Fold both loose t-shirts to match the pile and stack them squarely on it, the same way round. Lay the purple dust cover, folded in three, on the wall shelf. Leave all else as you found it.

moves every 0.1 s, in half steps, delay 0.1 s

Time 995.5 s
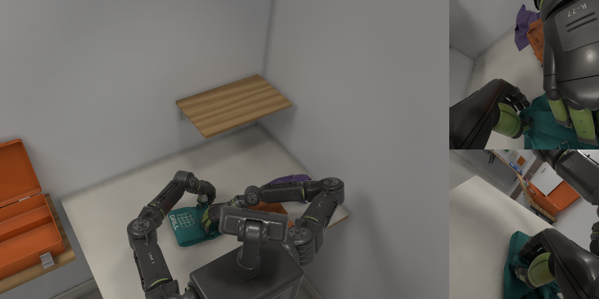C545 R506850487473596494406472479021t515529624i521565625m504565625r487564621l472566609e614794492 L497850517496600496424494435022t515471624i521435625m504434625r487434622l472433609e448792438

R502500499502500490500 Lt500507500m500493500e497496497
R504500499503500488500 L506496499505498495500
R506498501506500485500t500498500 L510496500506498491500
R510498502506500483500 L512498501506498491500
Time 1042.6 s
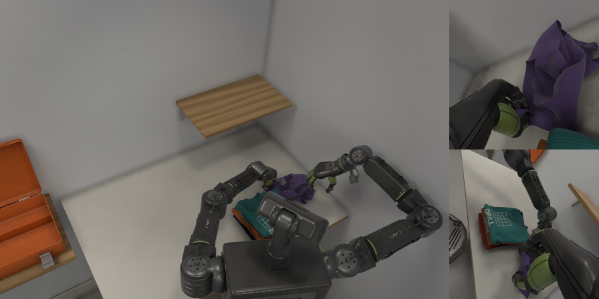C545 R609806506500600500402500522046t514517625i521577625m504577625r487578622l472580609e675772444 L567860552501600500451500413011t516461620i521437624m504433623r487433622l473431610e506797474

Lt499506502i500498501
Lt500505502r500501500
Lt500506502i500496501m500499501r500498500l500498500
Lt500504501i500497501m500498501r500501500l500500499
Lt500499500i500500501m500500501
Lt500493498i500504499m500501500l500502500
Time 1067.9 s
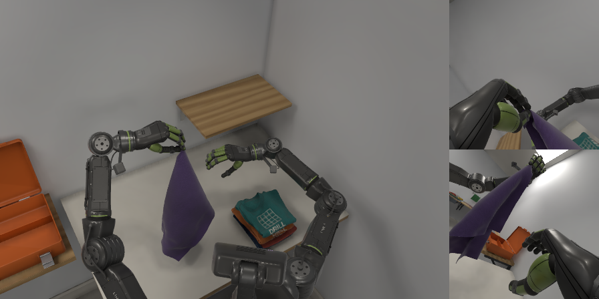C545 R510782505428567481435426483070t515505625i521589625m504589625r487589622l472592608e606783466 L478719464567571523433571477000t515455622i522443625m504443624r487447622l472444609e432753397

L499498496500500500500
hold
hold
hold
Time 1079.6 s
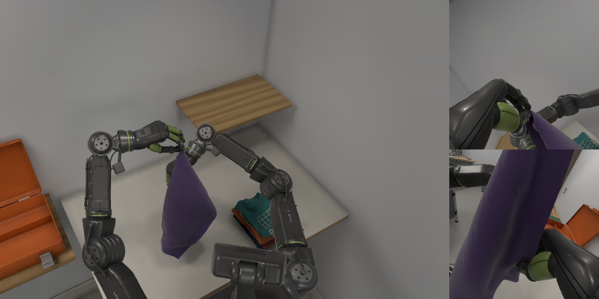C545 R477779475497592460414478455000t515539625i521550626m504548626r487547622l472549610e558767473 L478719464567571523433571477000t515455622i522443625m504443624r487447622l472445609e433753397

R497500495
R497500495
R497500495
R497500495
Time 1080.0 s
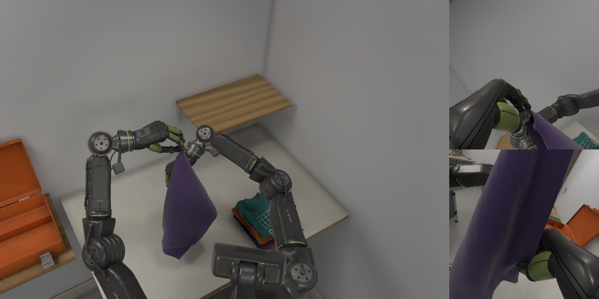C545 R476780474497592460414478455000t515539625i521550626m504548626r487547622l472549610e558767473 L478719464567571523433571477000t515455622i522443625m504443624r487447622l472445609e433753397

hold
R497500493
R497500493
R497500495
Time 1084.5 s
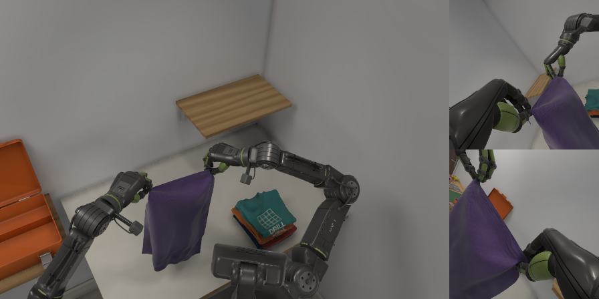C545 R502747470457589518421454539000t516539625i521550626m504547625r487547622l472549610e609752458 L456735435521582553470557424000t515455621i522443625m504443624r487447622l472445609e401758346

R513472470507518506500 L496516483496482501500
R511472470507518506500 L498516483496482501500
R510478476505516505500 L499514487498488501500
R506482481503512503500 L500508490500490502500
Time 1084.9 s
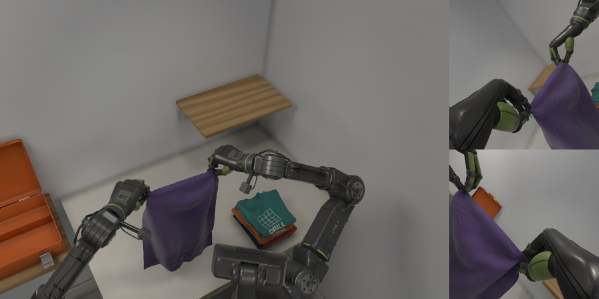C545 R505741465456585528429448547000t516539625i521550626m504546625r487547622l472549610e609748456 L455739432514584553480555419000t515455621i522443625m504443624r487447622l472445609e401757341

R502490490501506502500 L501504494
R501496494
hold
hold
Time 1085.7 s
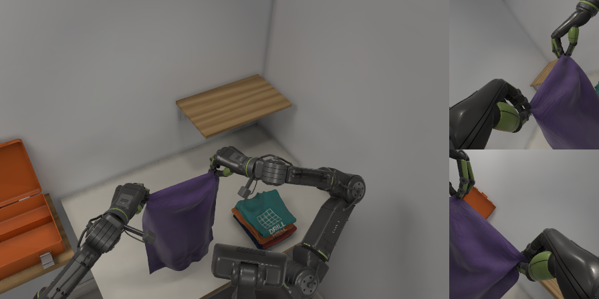C545 R506740463456585531431447550000t516539625i521550626m504546625r487547622l472549610e609747455 L455740431511584553482555418000t515454621i522443625m504444624r487447622l472445609e401757341

hold
hold
hold
hold
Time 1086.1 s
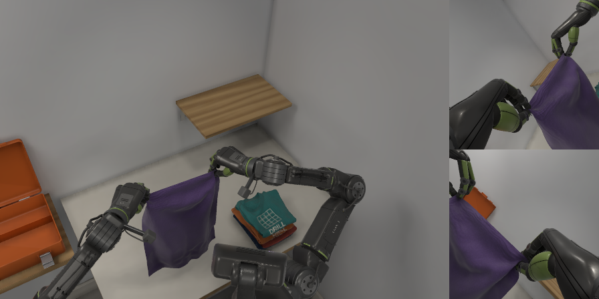C545 R506740463456585531431447550000t516539625i521550626m504546625r487547622l472549610e609747455 L455740431511584553482555418000t515454621i522443625m504444624r487447622l472445609e401757341

hold
hold
hold
hold
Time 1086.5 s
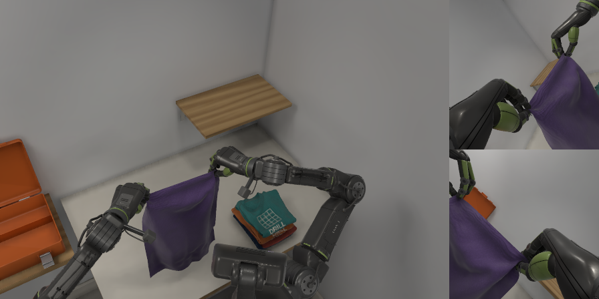C545 R506740463456585531431447550000t516539625i521550626m504546625r487547622l472549610e609747455 L455740431511584553482555418000t515454621i522443625m504444624r487447622l472445609e401757341

hold
hold
hold
hold
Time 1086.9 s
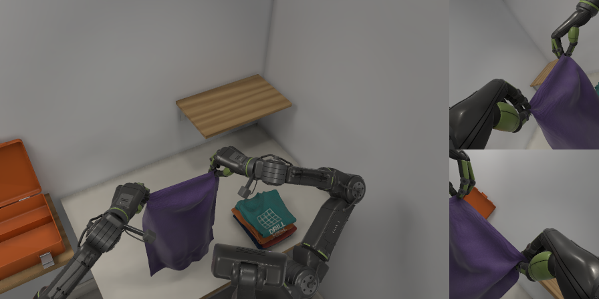C545 R506740463456585531431447550000t516539625i521550626m504546625r487547622l472549610e609747455 L455740431511584553482555418000t515454621i522443625m504444624r487447622l472445609e401757341

hold
hold
hold
hold
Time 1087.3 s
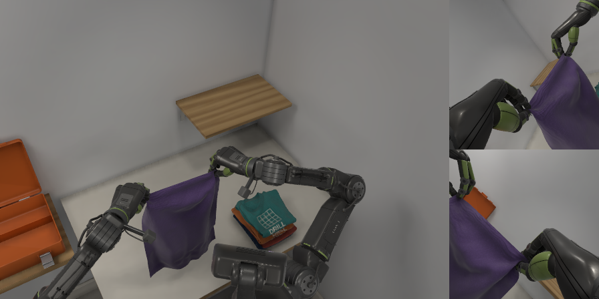C545 R506740463456585531431447550000t516539625i521550626m504546625r487547622l472549610e609747455 L455740431511584554482555418000t515454621i522443625m504444624r487447622l472445609e401757341

hold
hold
hold
hold
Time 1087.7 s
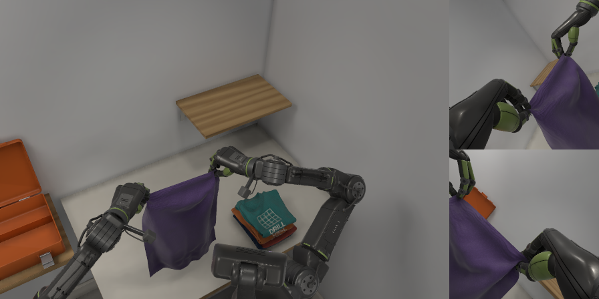C545 R506740463456585531431447550000t516539625i521550626m504546625r487547622l472549610e609747455 L455740431511584554482555418000t515454621i522443625m504444624r487447622l472445609e401757341

hold
hold
hold
hold
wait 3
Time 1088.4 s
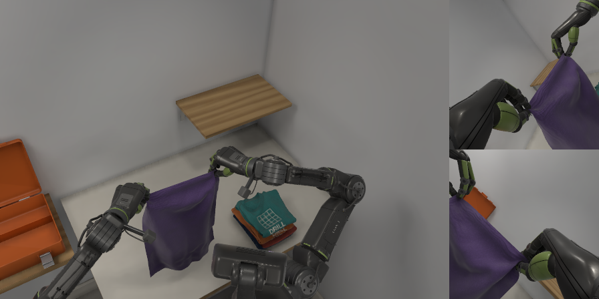C545 R506740463456585531431447550000t516539625i521550626m504546625r487547622l472549610e609747455 L455740431511584553482555418000t515454621i522443625m504444624r487447622l472445609e401757341

hold
hold
hold
R502498499500502500500 L501498496500494500500
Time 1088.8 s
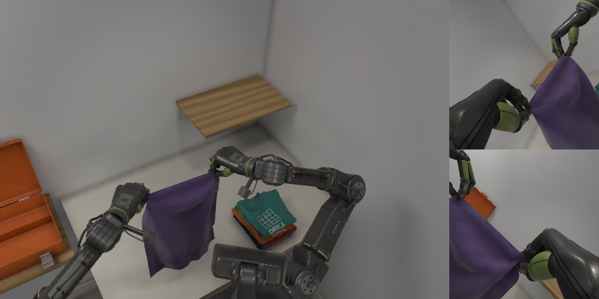C545 R506740463456585531431447550000t516539625i521550626m504546625r487547622l472549610e609747455 L455740431511584553482555418000t515454621i522443625m504444624r487447622l472445609e401757341

L501498496500488500500
R502498499500504500500 L501498496500482500500
R502498499500506500500 L499498496500478500500
R502498500500506498500 L499498496500476500500
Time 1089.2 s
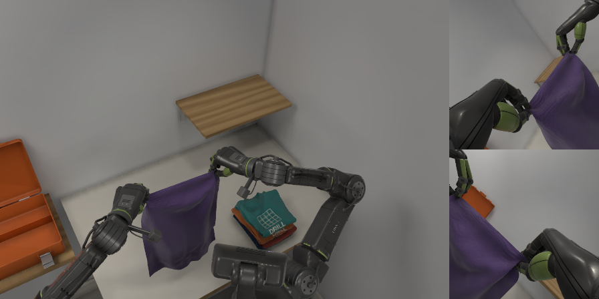C545 R506740463457585532433447552000t516539625i521550626m504546625r487547622l472549610e608746455 L454740431505584554492555417000t515454621i522443625m504445623r487447622l472445609e402754341

R502496500500506498500 L499498494500476500500
R502496500500508500500 L499498496500476500500
R502498499500508500500 L499498496500474500500
R502498499502506500500 L497498495500474500500e514470503
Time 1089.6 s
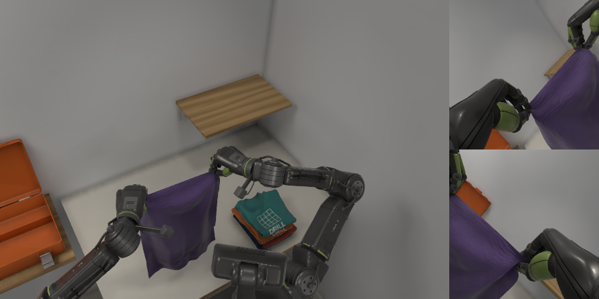C545 R506740464460585534435448555000t516539625i521550626m504546625r487547622l472549610e607744455 L454740430495584554508554417000t515454621i522443625m504445623r487447622l472445609e404749342

R502498500502506500500 L499498496500476500500
L499498496500480500500
R502498499500504500500 L499498496500486500500
L499498498500492500500
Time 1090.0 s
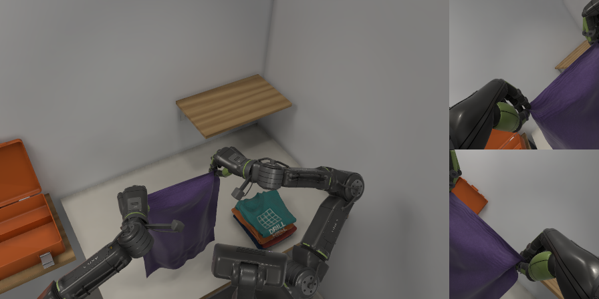C545 R506740464461585536437447557000t516539625i521551626m504546625r487547622l472549610e607743455 L453740430488584553519554418000t514454621i522443625m504445623r487447622l472445609e406745343

L499498498
hold
hold
hold
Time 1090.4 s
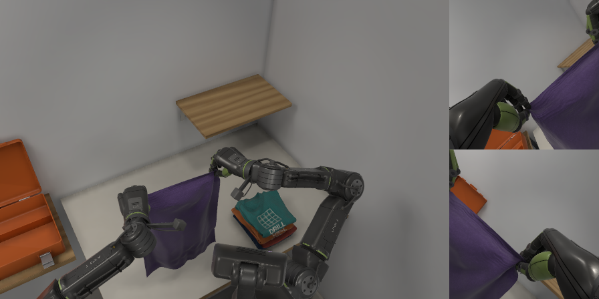C545 R506740464461585536437447557000t516539625i521551626m504546625r487547622l472549610e606743454 L453740430487584553521555419000t514454621i522443625m504445623r487447622l472445609e407744344

L499498498
hold
hold
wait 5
R505512495 L503514495
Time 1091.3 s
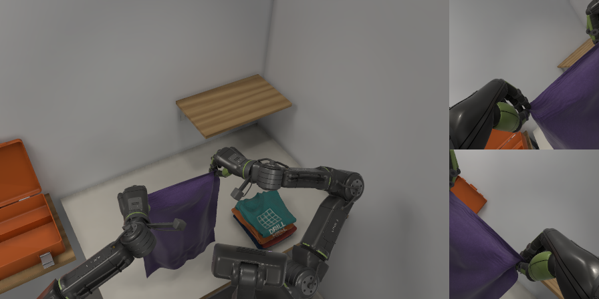C545 R506740464461585536437447557000t516539625i521551626m504546625r487547622l472549610e606743454 L453739430486584553521555419000t514454621i522443625m504445623r487447622l472445609e407744344

R507528489 L506530491
R507544489 L506546491
R503554495498498500500 L503554495498502501500
R494554507496498499500e511522505 L494556509496506501500
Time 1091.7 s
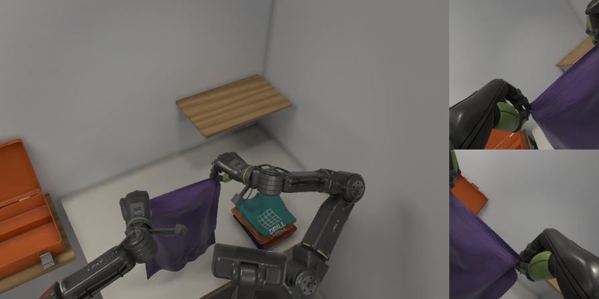C545 R507747462461585536437447557000t516539625i521551626m504546625r487547622l472549610e609747455 L454747429486584553521555419000t514454621i522443625m504445623r487447622l472445609e405747343

R485552521 L484554523494508499500
R478550534497500497500 L475550535492508498500e485532501
R474548541497500495500 L472546541494508499500
R472546541 L472546541496506499500
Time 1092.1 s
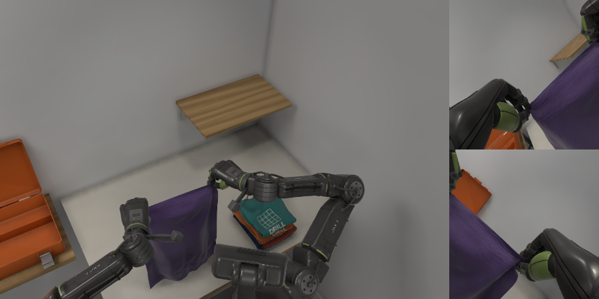C545 R503759468463586534436450558000t516539625i521551626m504546625r487547622l472549610e607750458 L451759434489586549517551415000t514454621i522443625m504445623r487447622l472445609e402754344

R475546537498500500500 L474546539496504499500
R477546536498500500500 L475544537
R477544536499498498500 L477542538498502500500
R475542535 L477542538
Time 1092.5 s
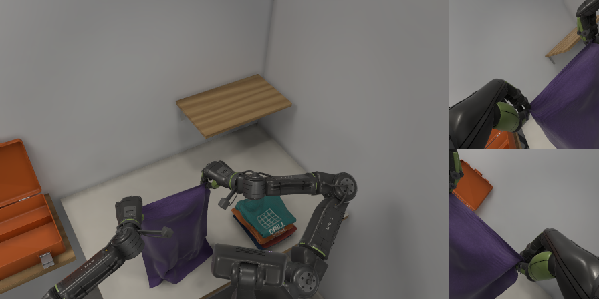C545 R498769477464588533436452559000t516539625i521551626m504546625r487547622l472549610e604755462 L445769443491588547515548414000t514454621i522443625m504445623r487447622l472445609e401761347

R475542537498500500500e483510512 L475542537498502500500
R475544537 L474542539
R475542537499500498500 L474542539e499518514
R477542538 L477542538498502500500
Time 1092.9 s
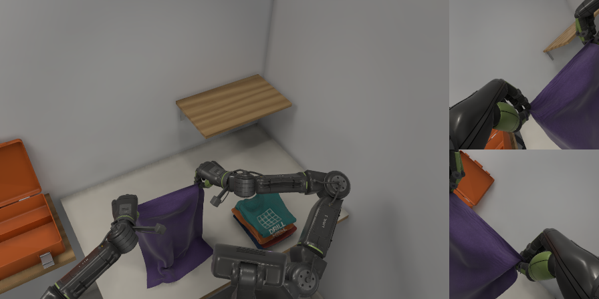C545 R492778484465588531435453560000t516539625i521551626m504546625r487547622l472549610e601757464 L440778451492588546514547413000t514454621i522443625m504445623r487447622l472445609e400765349

R477542538 L475542537
R475542537498500500500 L475542537498502500500
R475544537 L475542537
R475544535 L474542539
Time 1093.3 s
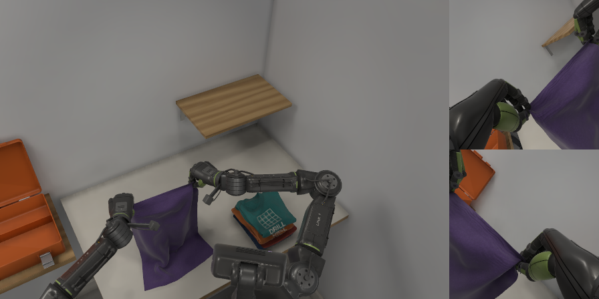C545 R486789494466589530434455560000t516539625i521551626m504546625r487547622l472549610e594761468 L434789461493589545513545412000t514454621i522443625m504445623r487447622l472445609e400770354

R475544535500500500500e475512513 L477542538500500500500
R475542537 L477542538498502500500
R477542538500500498500 L475542537
R477546536499500498500 L475544537
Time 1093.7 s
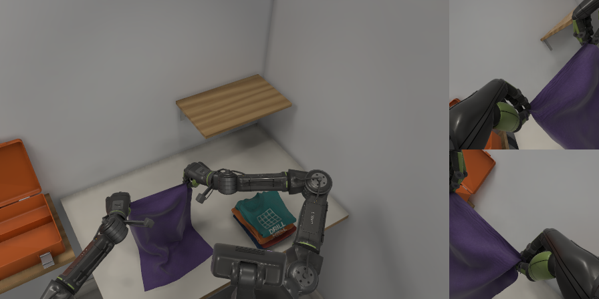C545 R481797502467589530434455560000t516539625i521551626m504546625r487547622l472549610e590763470 L429797469494590544512544411000t514454621i522443625m504445623r487447622l472445609e400774358

R475544535 L477544538500502500500
R475544537 L475544537
R477544538500500500500 L477544538e510512529
R477542536 L477542538498500500500e511514531
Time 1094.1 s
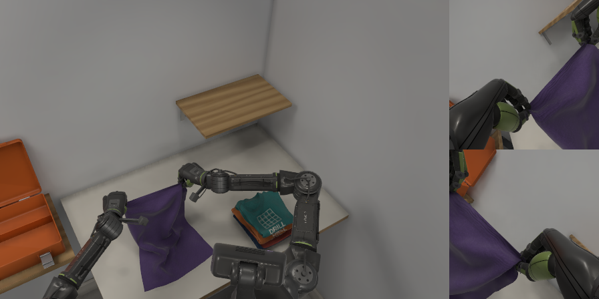C545 R476808511468590529433457561000t516539625i521551626m504546625r487547622l472549610e583768473 L423808477495590543511543411000t514454621i522443625m504445623r487447622l472445609e402779363

R477542536500500500500 L477542538e512518529
R477544536 L477544536500502500500
R476546533498500500500 L475546535
R476544533 L477546536
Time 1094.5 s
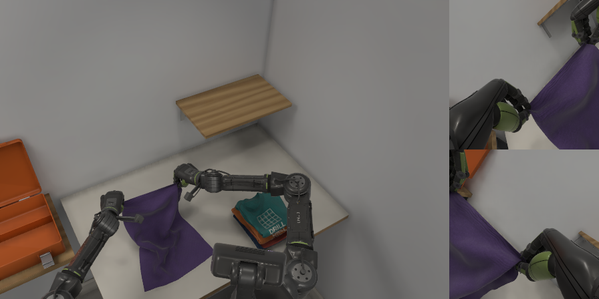C545 R471818519468591528433457561000t516539625i521551626m504546625r487547622l472549610e576774475 L418818486495591542510542410000t514454621i522443625m504445623r487447622l472445609e404782369

R478544534e458518503 L478546534500502500500
R478546534e459522501 L478546534
R478546532 L478546534502502500500
R478548532 L480550532
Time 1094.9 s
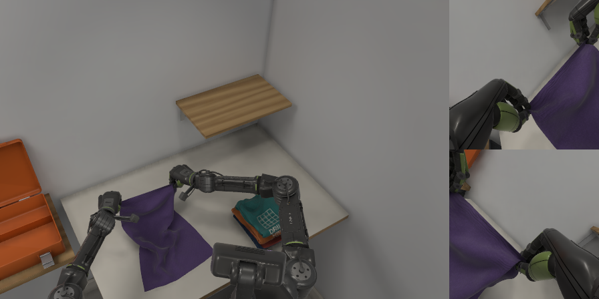C545 R465830528469591527433458561000t516539625i521551626m504546625r487547622l472549610e565780475 L412830495496591542509542410000t514454621i522443625m504445623r487447622l472445609e409787379

R478548532 L478548532502502500500
R478548532 L478548532
R481546530 L478544532
R484536525 L484536525502500500500
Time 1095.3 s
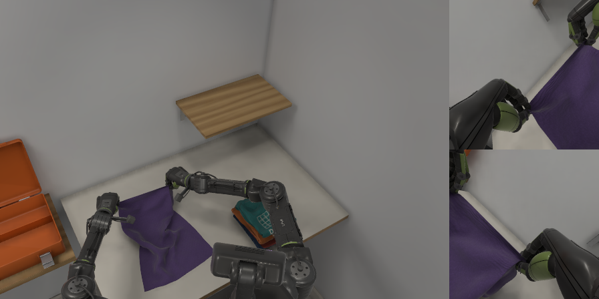C545 R460841536469591527433458561000t516539625i521551626m504546625r487547622l472549610e555787474 L407841503496590542508543410000t514454621i522443625m504445623r487447622l472445609e416793387

R488526516 L488526516
R494512507 L495512505
hold
L503496497
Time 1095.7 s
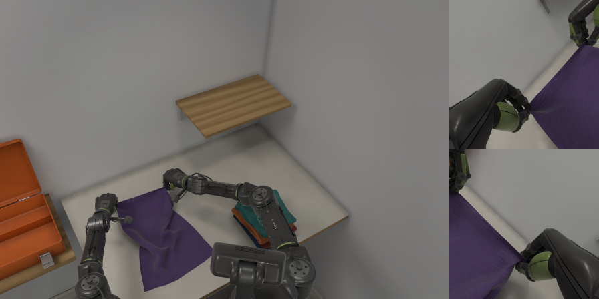C545 R457846539468591527433458561000t516539625i521551626m504546625r487547622l472549610e550789473 L405846506497590543507543410000t514454621i522443625m504445623r487447622l472445609e420798391

hold
hold
hold
hold
L503496495
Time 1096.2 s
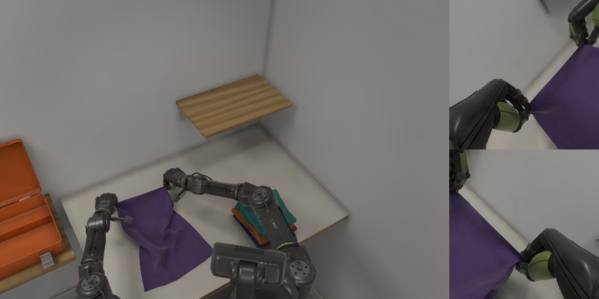C545 R457846540468591528433458561000t516539625i521551626m504546625r487547622l472549610e550789473 L405846506496590543507543410000t514454621i522443625m504445623r487447622l472445609e420798391

L505494495
hold
hold
hold
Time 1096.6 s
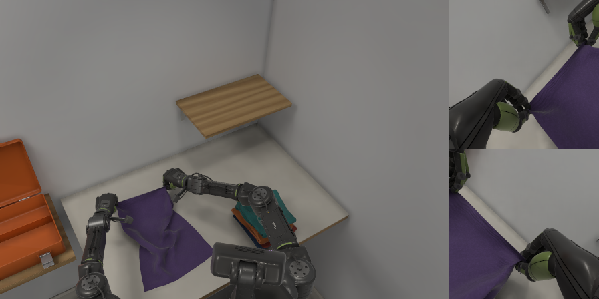C545 R457846540468591528433458561000t516539625i521551626m504546625r487547622l472549610e550789473 L405846506496590543507543410000t514454621i522443625m504445623r487447622l472445609e420798391

R501502496 L503502497502502500500
R501510496502500500500 L501510496
R500518498 L500518498502502500500
R500522500502500500500 L500520500502502500500
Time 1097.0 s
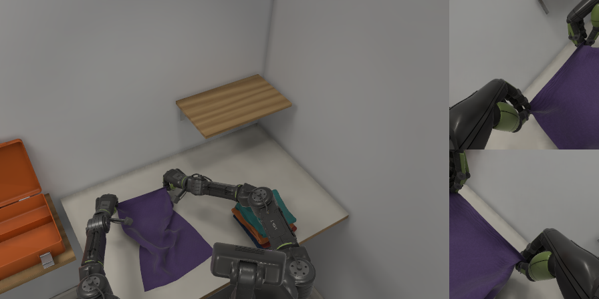C545 R457849540468591528433458561000t516539625i521551626m504546625r487547622l472549610e550791473 L405848507497590544506544411000t514454621i522443625m504445623r487447622l472445609e421801391

R498524500 L502524500502504500500
R500524500502500500500 L502524500
R500520500 L502518499502502500500
R500512498 L500512498502502500500
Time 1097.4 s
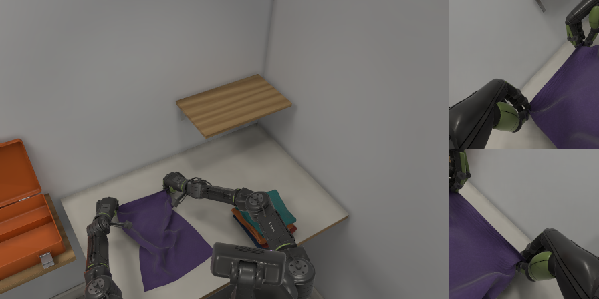C545 R457854541468590529433457561000t516539625i521551626m504546625r487547622l472549610e548795472 L405854507498589545504545411000t514454621i522443625m504445623r487447622l472445609e425806393

R501506494
hold
R503498497
hold
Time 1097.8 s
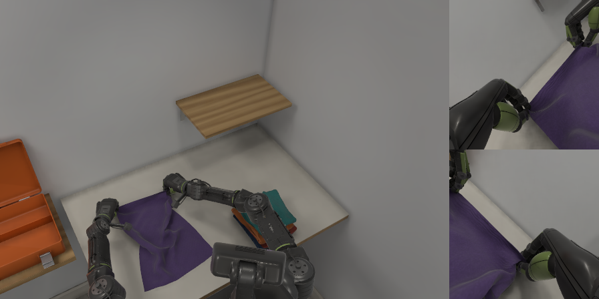C545 R457855541468590529433457561000t516539625i521551626m504546625r487547622l472549610e547797471 L405855508498589545503545411000t514454621i522443625m504445623r487447622l472445609e428808394

hold
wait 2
R503496495
hold
hold
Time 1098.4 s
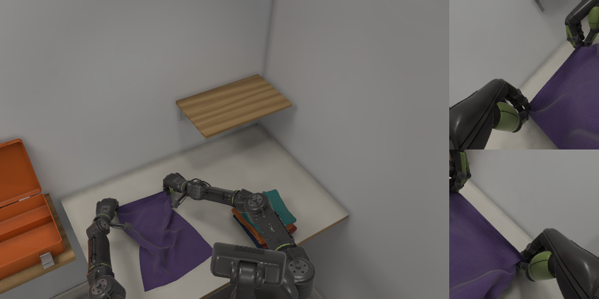C545 R457855541468590530433457561000t516539625i521551626m504546625r487547622l472549610e547796471 L404855508498589545503546411000t514454621i522443625m504445623r487447622l472445609e427807394

hold
B501500500
B508500500
B519500501
B530500501
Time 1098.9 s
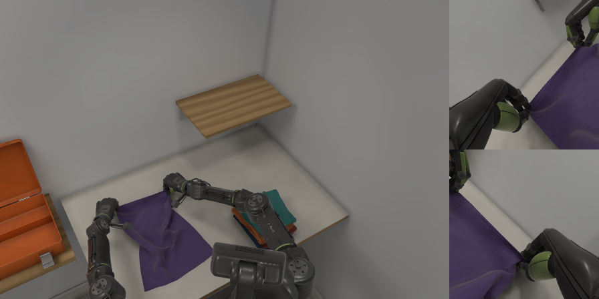C545 R456854542468590530433456560000t516539625i521551626m504546625r487547622l472549610e545797474 L404854509498589546503546411000t514454621i522443625m504445623r487447622l472445609e426807397

R497504503500500500500 B533500501
B528500500
B516500500
hold
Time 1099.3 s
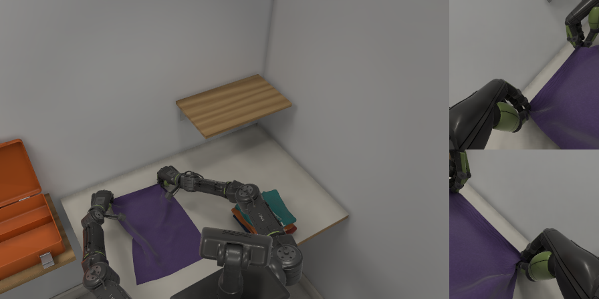C545 R448856554468590529433457561000t516539625i521551626m504546625r487547622l472549610e539797484 L396857521499589545504545411000t514454621i522443625m504445623r487447622l472445609e419807407

hold
L507490487502500500500
hold
hold
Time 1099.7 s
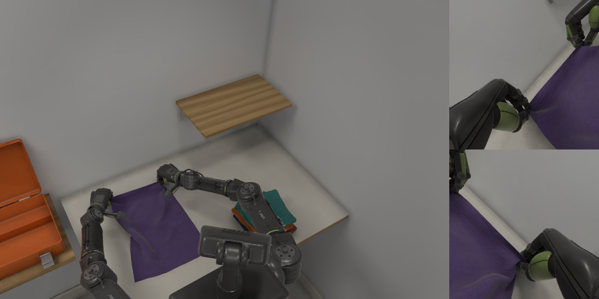C545 R449854553468590530433456560000t516539625i521551626m504546625r487547622l472549610e540797484 L396854519498589546503546411000t514454621i522443625m504445623r487447622l472445609e419807406

hold
hold
hold
hold
